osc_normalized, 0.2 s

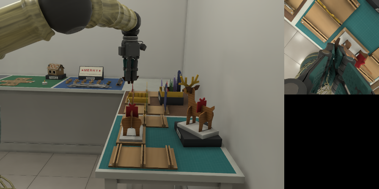R 582 390 230, 1 1 -100, 57 -82 0, 3. Camera 803 -642 428, -16 95 -25, 99 17 3

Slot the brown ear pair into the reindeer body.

[0.066, -0.158, 0.099, 0.004, -0.003, -0.304, 1.00]
